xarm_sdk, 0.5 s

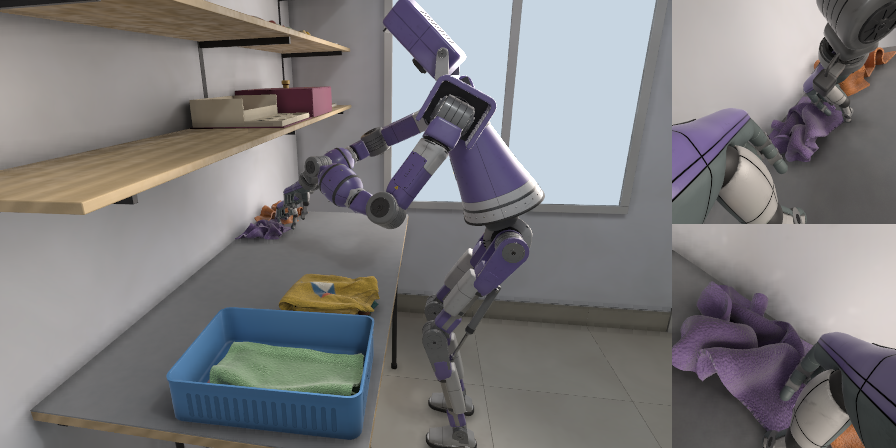R 679 -95 16, 5 0 -100, 100 -1 5, 21, tips 15 21 124, 15 70 125, 6 43 73, -10 40 65. L 569 73 123, 10 -4 -99, -90 41 -11, 24, tips 15 -19 124, 15 -74 125, 6 -43 75, -10 -40 67. Base. Camera 65 1451 569, 24 -92 -32, -97 -24 -3
right.set_servo_cartesian([678.6, -95.2, 15.9, 177.2, 0.1, 89.3])
right.set_gripper_position(188)
right.move_thumb(14.8, 20.6, 124.2)
right.move_index(15.3, 70.2, 125.2)
right.move_middle(6.3, 43.4, 73.5)
right.move_ring(-10.1, 40.1, 65.3)
left.set_servo_cartesian([569.0, 72.7, 122.8, -173.9, 0.0, -114.6])
left.set_gripper_position(216)
left.move_thumb(15.0, -19.5, 124.2)
left.move_index(15.3, -74.4, 125.5)
left.move_middle(6.3, -43.4, 74.7)
left.move_ring(-9.8, -40.2, 66.6)
base.move(0.0, 0.0, 0.0)

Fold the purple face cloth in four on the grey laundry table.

right.set_servo_cartesian([685.3, -96.1, 13.5, 177.2, 0.2, 89.2])
right.set_gripper_position(0)
right.move_thumb(16.4, 45.6, 119.3)
right.move_index(18.0, 48.3, 119.6)
right.move_middle(6.3, 43.4, 68.1)
right.move_ring(-10.1, 40.1, 60.0)
left.set_servo_cartesian([569.6, 72.6, 122.7, -173.9, 0.0, -114.7])
left.set_gripper_position(214)
left.move_thumb(14.9, -19.6, 124.2)
left.move_index(15.2, -74.4, 125.5)
left.move_middle(6.4, -43.5, 75.0)
left.move_ring(-10.0, -40.2, 67.0)
